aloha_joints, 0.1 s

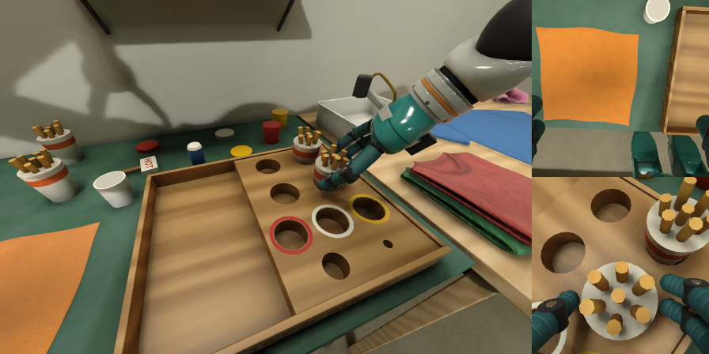R joints 45 83 -64 128 -125 37 -64, 396 -231 69, 41 38 -83, 68 -74 0, 69, tips 0 -44 146, 12 42 147, -12 42 147. L joints 77 68 -46 118 -81 105 -22, 383 216 272, 0 0 -100, 0 -100 0, 126, tips 0 75 145, 12 -74 147, -12 -74 147. Torso joints 485. Base. Head -20 40. Camera 188 -29 271, 72 -26 -64, -34 -94 0
[1.342, 1.180, -0.802, 2.062, -1.416, 1.830, -0.381, 1.00, 0.000, 0.075, 0.145, 0.012, -0.074, 0.147, -0.012, -0.074, 0.147, 0.787, 1.456, -1.118, 2.239, -2.184, 0.651, -1.123, 0.55, 0.000, -0.044, 0.146, 0.012, 0.042, 0.147, -0.012, 0.042, 0.147, 0.485, 0.000, 0.000, 0.000, -0.350, 0.700]

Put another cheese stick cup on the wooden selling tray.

[1.342, 1.180, -0.802, 2.062, -1.416, 1.830, -0.381, 1.00, 0.000, 0.075, 0.145, 0.012, -0.074, 0.147, -0.012, -0.074, 0.147, 0.787, 1.456, -1.118, 2.239, -2.184, 0.651, -1.123, 0.57, 0.000, -0.046, 0.146, 0.012, 0.044, 0.147, -0.012, 0.044, 0.147, 0.485, 0.000, 0.000, 0.000, -0.349, 0.700]
